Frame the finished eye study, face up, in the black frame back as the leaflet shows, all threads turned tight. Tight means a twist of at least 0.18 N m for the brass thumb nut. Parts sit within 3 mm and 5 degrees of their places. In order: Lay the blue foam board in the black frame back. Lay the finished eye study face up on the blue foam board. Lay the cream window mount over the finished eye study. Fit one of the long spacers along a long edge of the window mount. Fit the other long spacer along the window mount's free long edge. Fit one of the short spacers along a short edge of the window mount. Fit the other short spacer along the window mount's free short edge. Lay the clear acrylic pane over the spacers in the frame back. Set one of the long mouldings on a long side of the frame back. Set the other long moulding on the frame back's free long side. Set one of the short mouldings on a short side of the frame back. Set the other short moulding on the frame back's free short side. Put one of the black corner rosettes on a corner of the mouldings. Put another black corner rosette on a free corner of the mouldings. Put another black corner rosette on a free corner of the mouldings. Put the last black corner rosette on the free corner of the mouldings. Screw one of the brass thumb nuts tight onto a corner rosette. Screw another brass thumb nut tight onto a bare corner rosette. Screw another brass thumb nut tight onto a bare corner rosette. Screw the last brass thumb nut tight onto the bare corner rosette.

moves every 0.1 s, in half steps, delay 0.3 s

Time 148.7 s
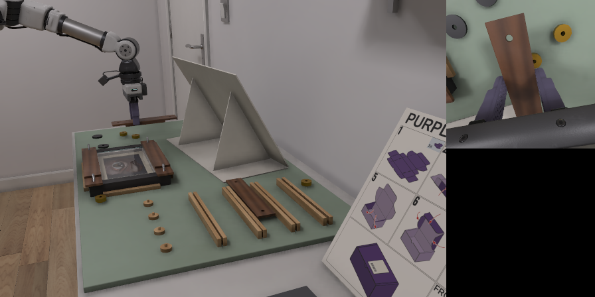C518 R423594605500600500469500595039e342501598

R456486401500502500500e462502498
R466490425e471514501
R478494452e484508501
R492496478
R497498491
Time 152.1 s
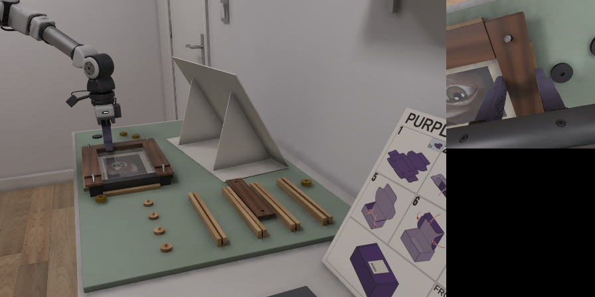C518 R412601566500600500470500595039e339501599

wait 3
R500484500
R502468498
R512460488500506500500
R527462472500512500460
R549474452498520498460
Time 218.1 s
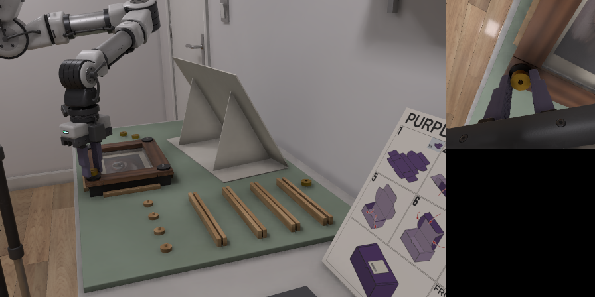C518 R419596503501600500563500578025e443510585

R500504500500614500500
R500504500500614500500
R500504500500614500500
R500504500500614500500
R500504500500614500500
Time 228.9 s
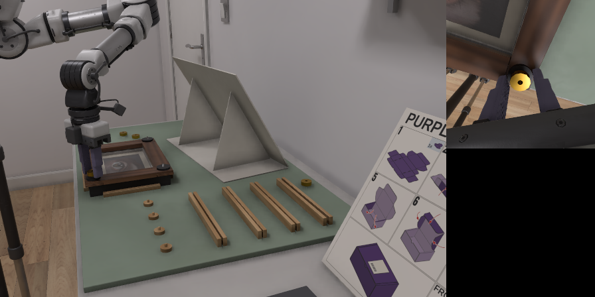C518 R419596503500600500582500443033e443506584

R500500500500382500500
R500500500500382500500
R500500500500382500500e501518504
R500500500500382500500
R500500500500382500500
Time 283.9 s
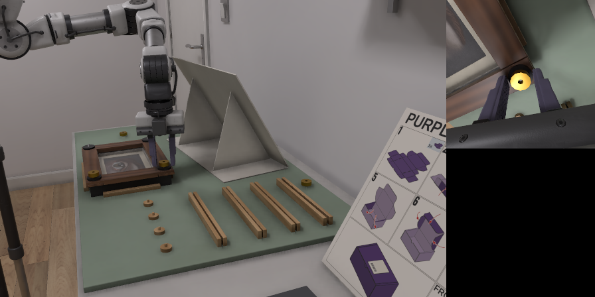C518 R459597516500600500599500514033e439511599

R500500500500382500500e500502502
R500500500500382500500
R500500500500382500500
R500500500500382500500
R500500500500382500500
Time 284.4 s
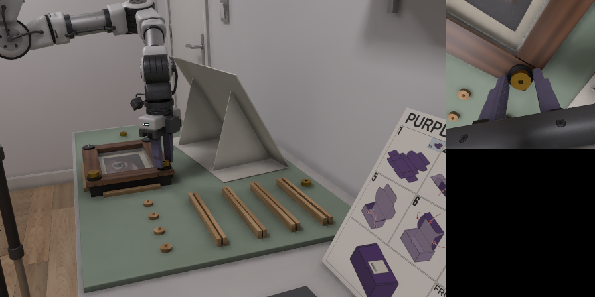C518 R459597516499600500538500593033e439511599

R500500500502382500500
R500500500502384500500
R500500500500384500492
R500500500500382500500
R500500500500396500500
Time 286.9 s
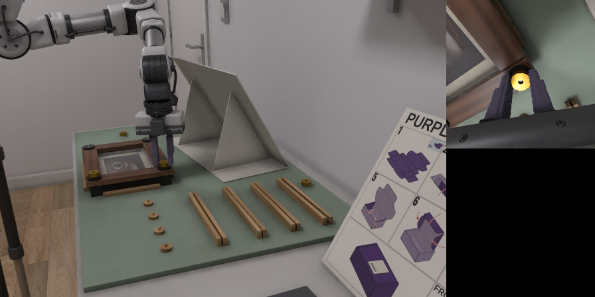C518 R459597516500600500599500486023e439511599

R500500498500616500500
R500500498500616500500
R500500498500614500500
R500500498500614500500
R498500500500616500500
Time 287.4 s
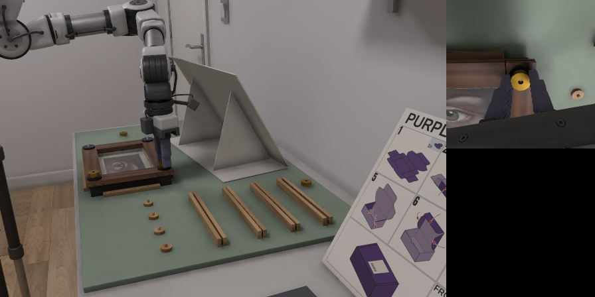C518 R459597516500600500540500409023e439512599

R498500500500618500500
R500500500500618500500
R500500498500610500492
R500500500500572500492
hold
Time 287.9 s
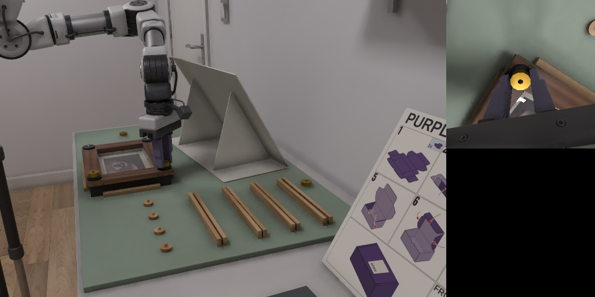C518 R459597516500600500445499416025e439512600

hold
R500500500500502500492
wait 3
R500500500500528500500
R500500500500548500500
R500500500500540500500
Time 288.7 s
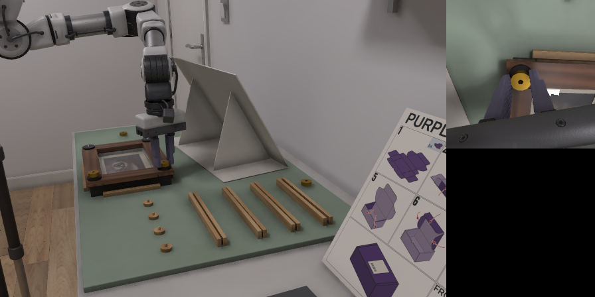C518 R459597516499600500416499445024e439513600

hold
hold
R500500500500502500500
R500500500500502500510
R500500500500502500508
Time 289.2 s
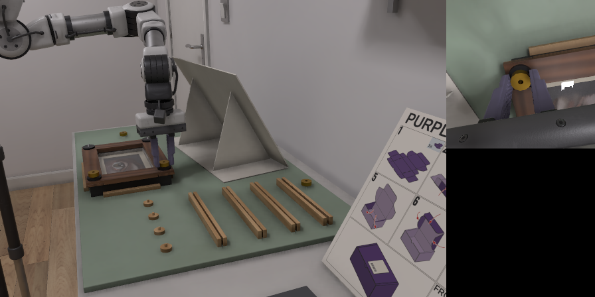C518 R459597516499600500406499466025e439513599

hold
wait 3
R500500500500494500500
R500500500500462500500
R500500500500426500500
R500500500500406500500
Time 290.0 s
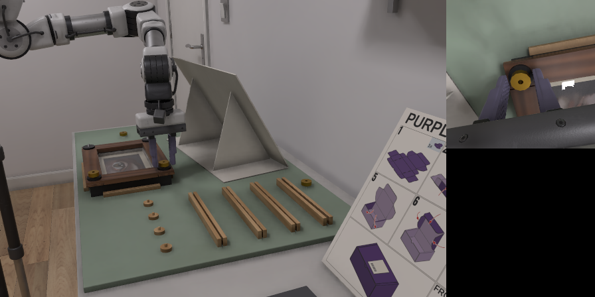C518 R459597516499600500406499466033e439513599

R500500500500402500500
R500500500500400500500
R500500500500400500500
R500500500500402500500e500504502
R500500500500402500492
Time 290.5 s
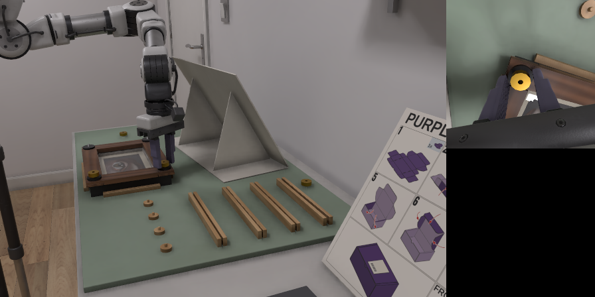C518 R459597516500600500442499419033e439512599

R500500500500402500500
R500500500500414500500
R500500500500476500500
R500500500500544500492
R500500500500584500500
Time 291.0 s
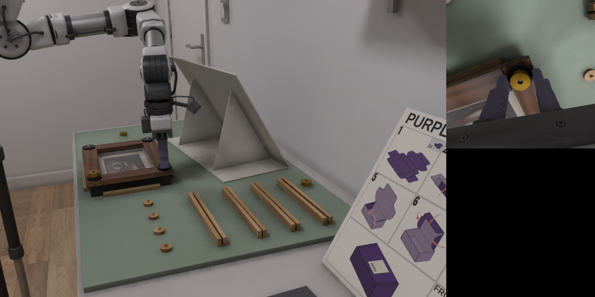C518 R459597516500600500525500403033e439512599

R500500500500588500500
R500500500500558500500
hold
R500500500500504500500
R500500500500502500492
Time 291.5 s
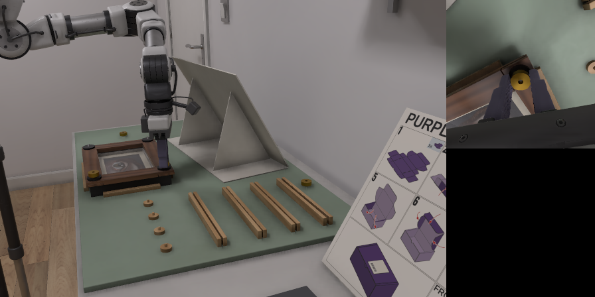C518 R459597516500600500497500400024e439512599

hold
R500500500500502500512
hold
hold
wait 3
R500500500500492500500
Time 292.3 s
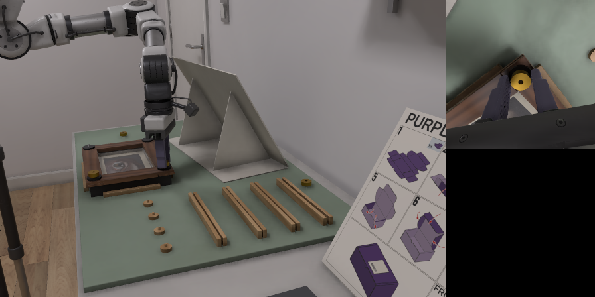C518 R459597516500600500487500401035e439512599

R500500500500454500500
R500500500500414500500
R498500500500390500500
R500500500500384500500
R500500500500384500500
R500500500500392500500
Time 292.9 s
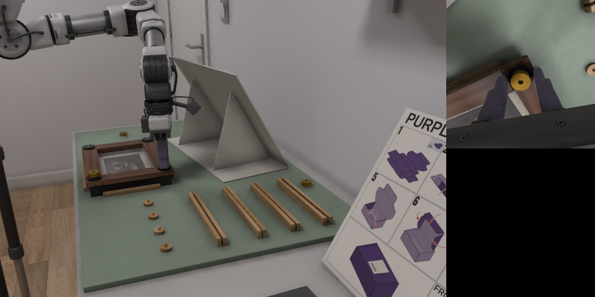C518 R459597516500600500517500401035e439512599

R500500500500430500500
R500500500500472500500
hold
hold
R500486500
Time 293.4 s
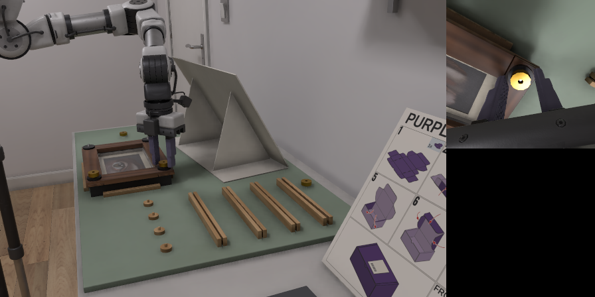C518 R459597516500600501588500452035e439511599

R500470502500498500510
R496460511500494500500
R490460525500490500500
R480472545500482500500
R471486564500474500500
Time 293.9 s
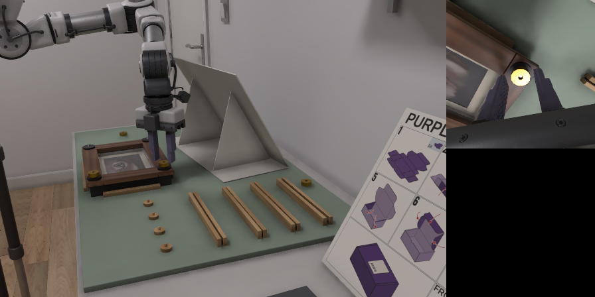C518 R459593516500600501589500455035e439510599

R464498579500468500500e459492574
R461504587500464500500
R460508593500462500500
R460510593500462500500
R460510593500462500500
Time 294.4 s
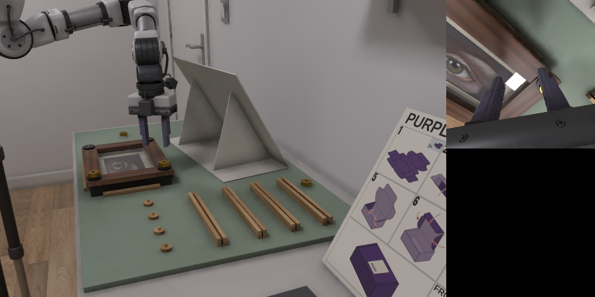C518 R453588531500600500597500474045e432505612

R458510592500462502500
R458510592500460502500
R458510590500460500500
R460512591500462500500
R458512592500462500500
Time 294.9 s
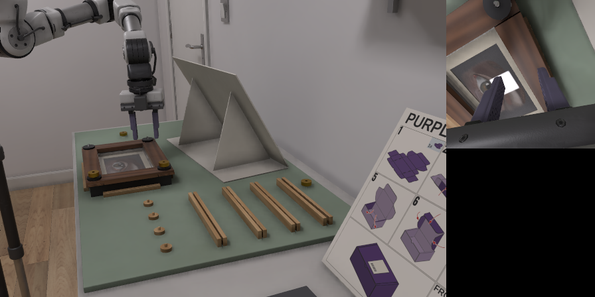C518 R442590554500600500600500508045e415502632

R460512593500462500500
R458510592500462500500
R458510590502462502500
R460510591502462500500
R460512593500462500500
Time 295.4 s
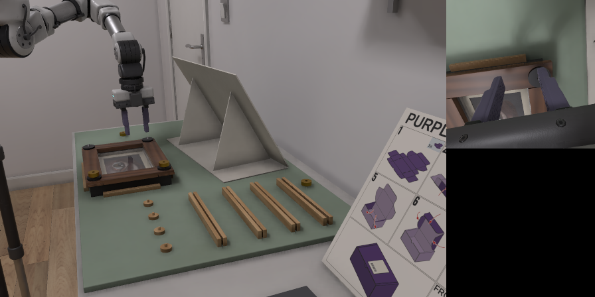C518 R431593577501600499591499541045e391500648

R458512592500462500500
R460510593500462500500
R460510591500462500500
R460512591500462500500
R461510585502464500500
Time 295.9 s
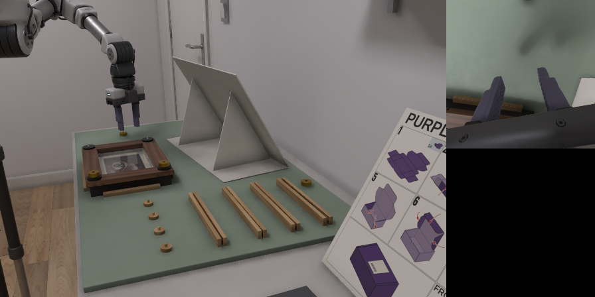C518 R421596601501600500572500570045e363497654

R471508564502474500500
R483504542500482500500
R492502521
hold
hold
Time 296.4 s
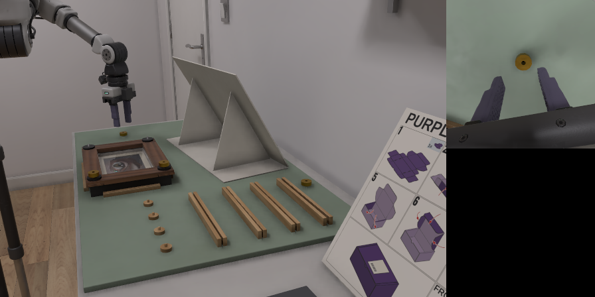C518 R412598620501600500549500587045e341495653

hold
hold
hold
R500500498
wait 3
R500514500500500502500
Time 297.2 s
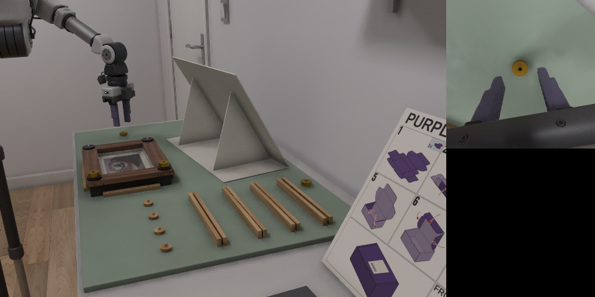C518 R411598622501600500547500588045e339495653

R500530500
R500538500
R500536500
R500530500
R500524500
hold
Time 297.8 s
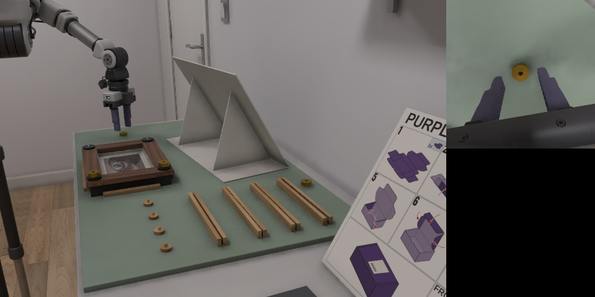C518 R411603622500600500547500588045e341499654

R500504500
hold
R500500500500500500460
R500500500500500500460
R500500500500500500460
R500500500500500500460
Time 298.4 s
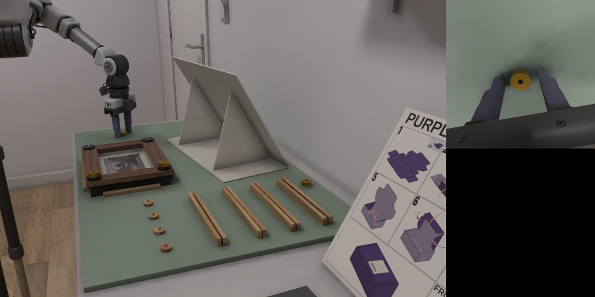C518 R411608622500600500547500588045e342502655

hold
hold
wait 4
R500486500
R500470498500498500500
R503454494500496500500e489476492
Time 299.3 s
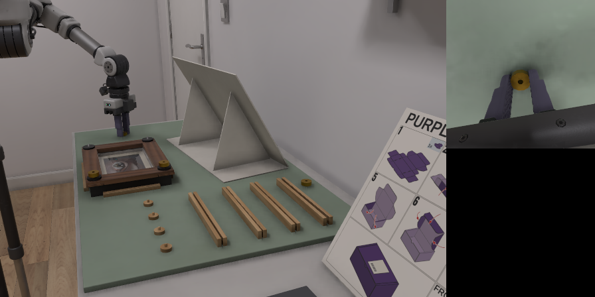C518 R411608622500600500547500588023e342502655

R506450487500492500500
R515456474500484502500
R521466459500476502500
R529476446500468500500
R533482439500464500500
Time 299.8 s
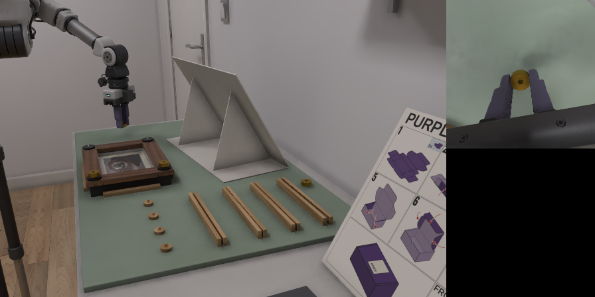C518 R412599620500600500543500590023e340498653

R535484435500460500500
R535484435500460500500
R535486435498460500500
R535486435498462500500
R535484435500460500500
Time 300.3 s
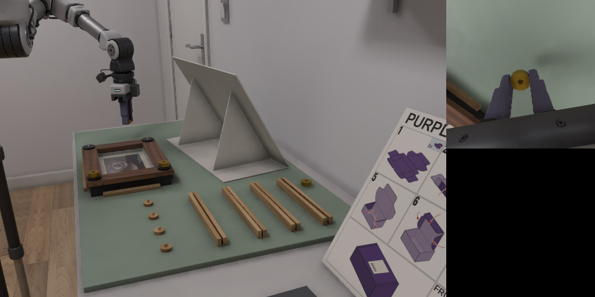C518 R420593606499600500514500599023e353496654

R535484435500460500500
R535484435500460500500
R535486435500460500500
R533484435500460500500
R533486437500462498500
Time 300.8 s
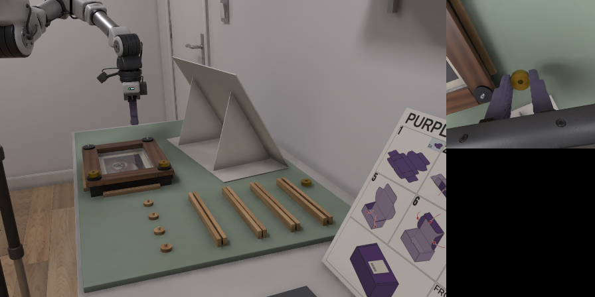C518 R429589589499600499479500598023e372497653

R529488448500468498500
R521490461500478500500
R510494479498488500500
hold
hold
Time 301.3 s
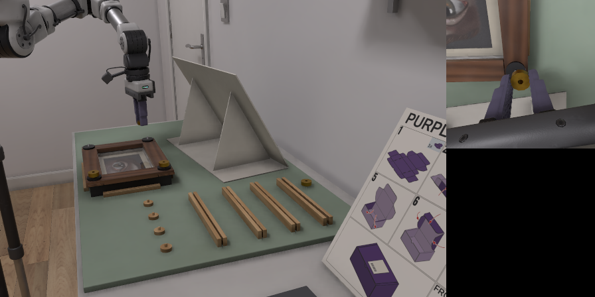C518 R437586574500600500450500586023e391497647

hold
R504508503502500500500
R505516505
R507524507
R509530508
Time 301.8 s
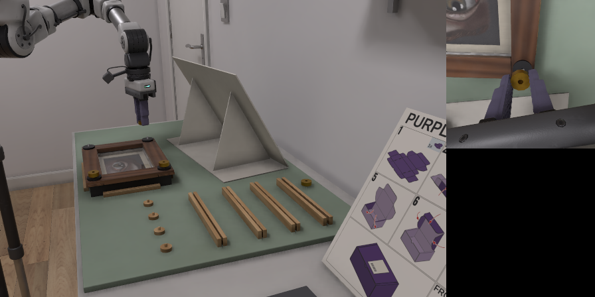C518 R438586573500600499447501585023e393497646

R509528506502500500500
R506520503
R504514503
R502512502
R500512500
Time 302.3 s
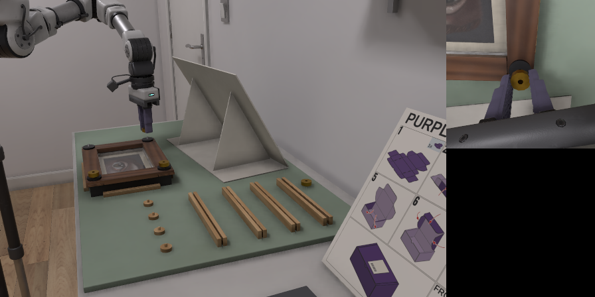C518 R440592574499600501447499585023e396500645

R498512500
R500512500
R500510500
hold
hold
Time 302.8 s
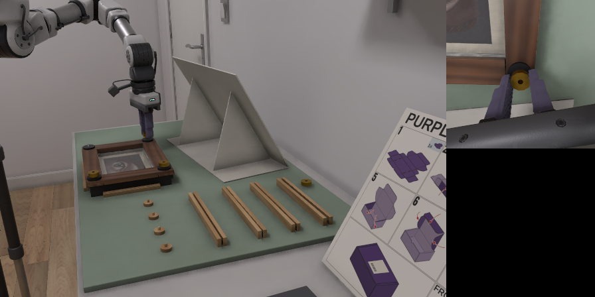C518 R440595574499600500447499585023e397502645

R500504502500542500500
R502504502500584500500
R502504502500608500500
R502504502500610500500
R502504502500610500500
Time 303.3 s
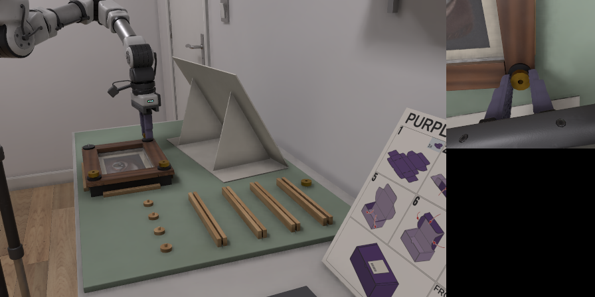C518 R440596574500600500463500593023e397502645

R502504502500610500500
R502504502500610500500
R502504502500610500500
R502504502500610500500
R502504502500610500500
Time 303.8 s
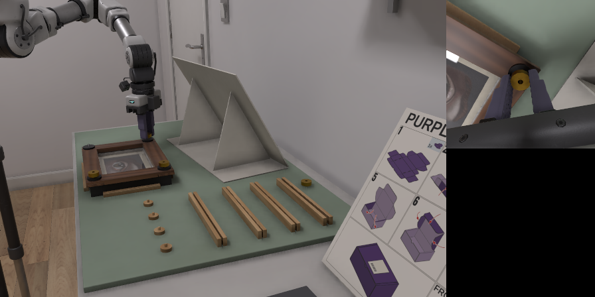C518 R440596574500600500554500584023e397501644

R502504502500610500500
R502504502500610500500
R502504502500610500500
R502504502500610500500
R502504502500610500500
